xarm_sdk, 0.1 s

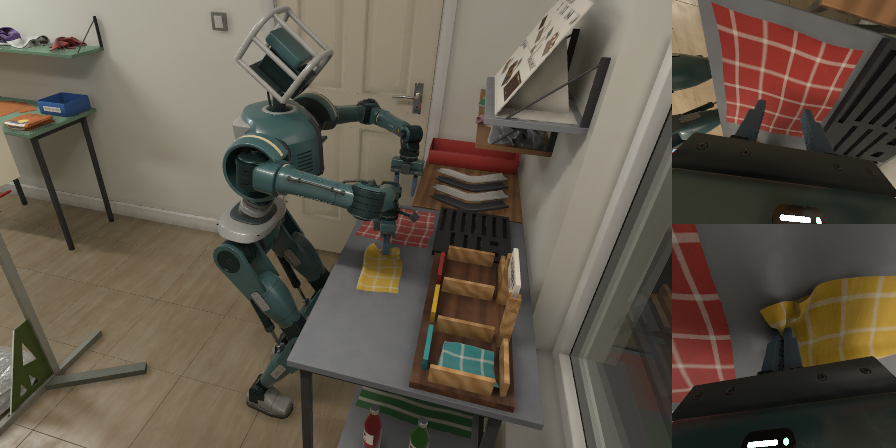R 378 19 774, 4 -10 -99, 21 -97 11, 3. L 386 260 875, -1 -16 -99, 100 0 -1, 50. Base. Camera 570 -1210 1629, -24 82 -52, 96 30 2
right.set_servo_cartesian([377.6, 19.3, 774.2, 173.9, -0.8, 12.5])
right.set_gripper_position(24)
left.set_servo_cartesian([386.3, 260.1, 875.1, -179.6, 9.2, 90.2])
left.set_gripper_position(386)
base.move(0.0, 0.0, 0.0)

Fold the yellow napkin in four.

right.set_servo_cartesian([378.6, 16.4, 783.2, 173.6, -0.9, 12.5])
right.set_gripper_position(46)
left.set_servo_cartesian([386.5, 260.0, 875.2, -179.6, 9.1, 90.2])
base.move(0.0, 0.1, 0.0)
